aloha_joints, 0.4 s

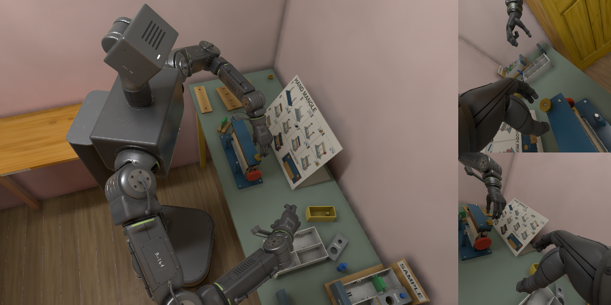R joints 52 56 -71 102 111 -36 -33, 483 -120 1093, -10 42 -90, 56 77 30, 67, tips 13 0 105, 20 79 106, 5 79 106, -8 34 55, -18 33 50. L joints 18 61 -41 125 62 -53 -11, 398 173 1050, 2 -1 -100, -53 85 -2, 46, tips 13 -10 105, 20 -69 105, 5 -69 105, -8 -34 55, -18 -33 50. Torso joints 928. Base. Camera 324 -517 2050, -3 55 -83, 99 11 3
[0.315, 1.066, -0.709, 2.179, 1.090, -0.917, -0.191, 0.58, 0.013, -0.010, 0.105, 0.020, -0.069, 0.105, 0.005, -0.069, 0.105, -0.008, -0.034, 0.055, -0.018, -0.033, 0.050, 0.908, 0.985, -1.237, 1.772, 1.941, -0.625, -0.573, 0.83, 0.013, 0.000, 0.105, 0.020, 0.079, 0.106, 0.005, 0.079, 0.106, -0.008, 0.034, 0.055, -0.018, 0.033, 0.050, 0.928, 0.000, 0.000, 0.000]

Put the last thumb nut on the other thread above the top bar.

[-0.004, 1.379, -0.534, 2.264, 0.882, -0.590, 0.236, 0.58, 0.013, -0.010, 0.105, 0.020, -0.069, 0.105, 0.005, -0.069, 0.105, -0.008, -0.034, 0.055, -0.017, -0.033, 0.049, 0.908, 0.985, -1.237, 1.771, 1.941, -0.626, -0.573, 0.83, 0.013, 0.000, 0.105, 0.020, 0.079, 0.106, 0.005, 0.079, 0.106, -0.008, 0.034, 0.055, -0.018, 0.033, 0.049, 0.928, 0.000, 0.000, -0.001]
